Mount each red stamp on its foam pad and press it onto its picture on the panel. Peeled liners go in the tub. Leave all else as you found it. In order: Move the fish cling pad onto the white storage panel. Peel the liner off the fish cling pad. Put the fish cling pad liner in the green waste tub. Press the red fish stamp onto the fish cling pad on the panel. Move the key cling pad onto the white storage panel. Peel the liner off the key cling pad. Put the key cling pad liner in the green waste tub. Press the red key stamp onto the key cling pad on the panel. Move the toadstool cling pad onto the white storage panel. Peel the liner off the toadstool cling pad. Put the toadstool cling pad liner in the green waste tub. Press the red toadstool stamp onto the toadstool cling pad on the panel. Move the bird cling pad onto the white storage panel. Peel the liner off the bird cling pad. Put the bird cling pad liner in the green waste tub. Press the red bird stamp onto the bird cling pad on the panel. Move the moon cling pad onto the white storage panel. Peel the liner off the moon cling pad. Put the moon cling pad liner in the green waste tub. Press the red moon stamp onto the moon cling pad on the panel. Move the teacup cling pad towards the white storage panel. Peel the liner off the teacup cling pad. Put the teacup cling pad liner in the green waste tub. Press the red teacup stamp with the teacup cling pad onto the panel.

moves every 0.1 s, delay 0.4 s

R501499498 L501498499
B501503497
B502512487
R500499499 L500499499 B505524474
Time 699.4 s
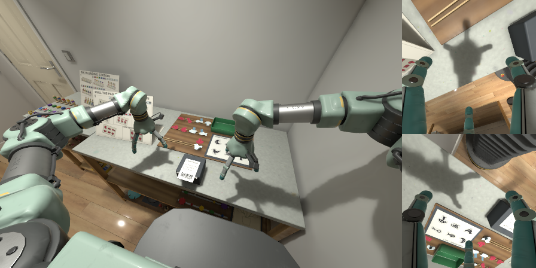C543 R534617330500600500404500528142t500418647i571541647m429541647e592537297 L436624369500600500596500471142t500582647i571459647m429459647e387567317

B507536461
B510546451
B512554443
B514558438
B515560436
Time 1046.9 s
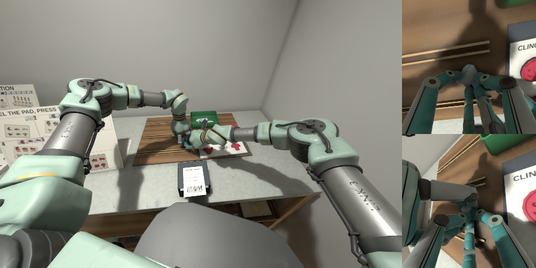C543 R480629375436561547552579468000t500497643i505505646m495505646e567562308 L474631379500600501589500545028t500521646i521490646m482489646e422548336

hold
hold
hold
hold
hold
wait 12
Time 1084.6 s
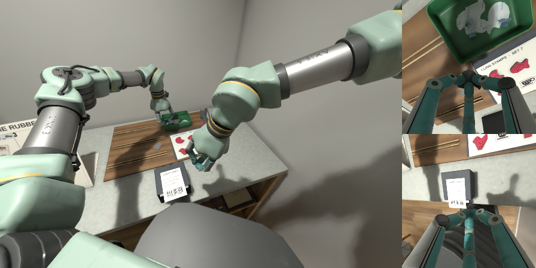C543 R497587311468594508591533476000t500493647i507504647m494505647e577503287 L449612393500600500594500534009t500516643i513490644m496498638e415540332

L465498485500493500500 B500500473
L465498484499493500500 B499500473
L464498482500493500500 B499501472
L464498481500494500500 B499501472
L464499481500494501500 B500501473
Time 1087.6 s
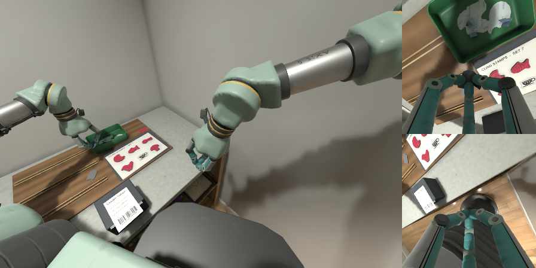C543 R497587311468594508591533476000t500493646i507504647m494504647e578503287 L376613352499600500567501575009t500516643i512490644m496498638e364556283

L495498493500499501500 B500500494
L497498494 B500500496
L498498495
L499498497500499500500
hold
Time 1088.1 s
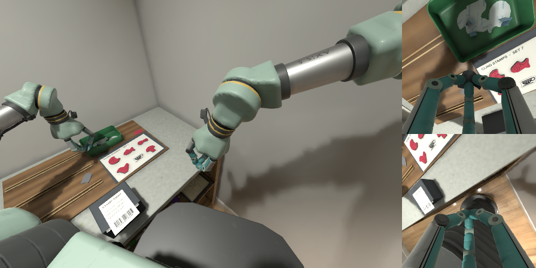C542 R497587311468594508591533476000t500493646i507504647m494504647e578503288 L372612348500600500564500576009t500516643i512490644m496498638e362560279

hold
L499498506500502500500
L498497514500505500500
L496497525500509500500
L495497534500513500500
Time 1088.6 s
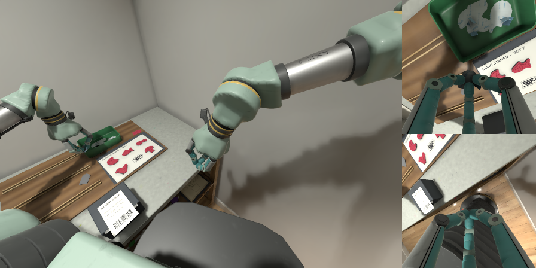C542 R497587311468594508591533476000t500493646i507504647m494504647e578503288 L371612347499600500563501577009t500516643i512490644m496498638e362561278

L493497542500518500500e519476542
L493498547501522501500e525477548
L493506546501523500500e528486549
L494515542501522500500
L495524528501516500500
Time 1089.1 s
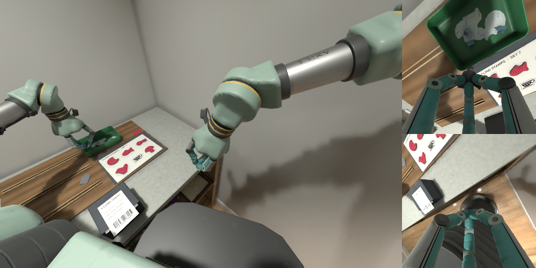C542 R497587311468594508591533476000t500493646i507504647m494504647e578503288 L370612354499600499569501572009t500516643i512490644m496498638e364556284

L498530515501511501500
L499527504
L500521500501502500500m499499501
L500512498t500500499i497505497m494496503
Lt500510502i508499501m484490507
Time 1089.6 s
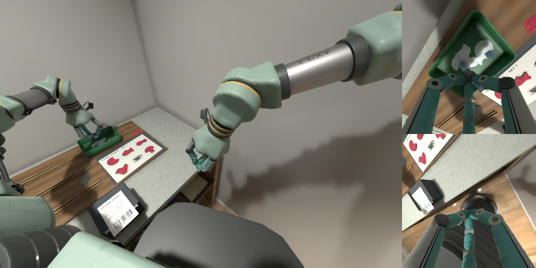C543 R497587311468594508591533476000t500493646i507504647m494504647e578503287 L367616372499600499588501548009t500516643i512490644m496498638e374550302

Lt500516503i515494502m478487507
Lt500516503i517492503m480489505
Lt500510502i515491502m488493502
Lt500503501i510494502
Li507496501
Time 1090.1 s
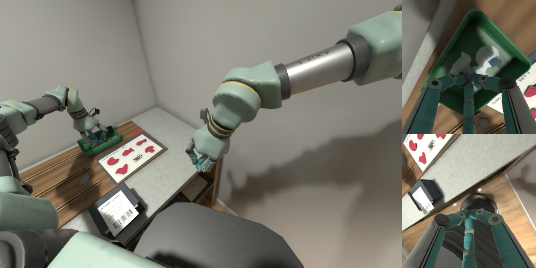C543 R497587311468594508591533476000t500493646i507504647m494504647e578503287 L366625374499600500590501544014t500518643i513491644m491494641e376553304

hold
Li501499500
Li499500500
Li498501500
Li497502500
